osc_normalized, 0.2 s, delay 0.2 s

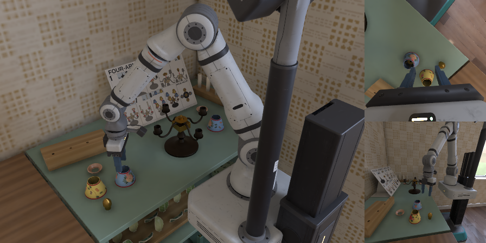R 402 289 150, 0 0 -100, -71 70 0, 50. Base. Camera -419 694 928, 64 -53 -56, -64 -77 -1

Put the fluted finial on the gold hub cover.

[-0.044, 0.162, -0.179, 0.004, 0.008, 0.102, 0.09, 0.000, 0.000, 0.000]
